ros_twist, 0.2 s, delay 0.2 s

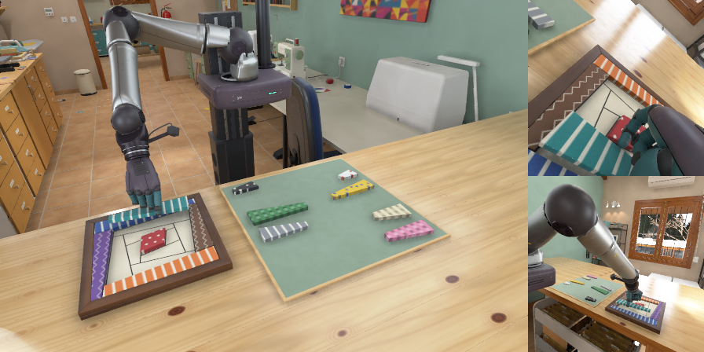R 416 -365 50, 0 -1 -100, 100 1 0, 20, tips 17 22 107, 17 70 108, 6 45 63, -10 43 55, -22 42 51. Base. Camera 1135 -361 536, -79 33 -51, 40 92 -3

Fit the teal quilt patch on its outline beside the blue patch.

twist: {linear: {x: 0.003, y: -0.003, z: -0.030}, angular: {x: 0.00, y: 0.00, z: 0.00}}
gripper: {position: 0.005}
thumb: {thumb_x: 0.000, thumb_y: 0.000, thumb_z: 0.000}
index: {index_x: 0.000, index_y: 0.000, index_z: 0.000}
middle: {middle_x: 0.000, middle_y: 0.000, middle_z: 0.000}
ring: {ring_x: 0.000, ring_y: 0.000, ring_z: 0.000}
little: {little_x: 0.000, little_y: 0.000, little_z: 0.000}
cmd_vel: {linear: {x: 0.000, y: 0.000}, angular: {z: 0.00}}
